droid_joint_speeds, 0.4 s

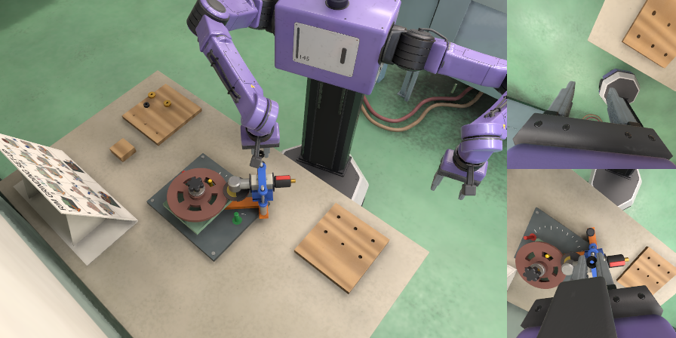R joints 120 9 63 73 93 113 -13, 508 -37 1049, -18 -10 -98, -48 88 0, 20. L joints 117 93 77 113 -39 -130 -112, 401 451 1021, 0 0 -100, 1 -100 0, 59. Torso joints 737. Base. Camera 1121 276 1965, -50 -28 -82, -43 90 -4

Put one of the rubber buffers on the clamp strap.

[-0.03, 0.00, 0.00, 0.01, -0.01, -0.04, 0.03, 0.81, 0.00, 0.00, 0.00, 0.00, 0.00, 0.00, 0.00, 0.37, 0.000, 0.000, 0.000, 0.000]
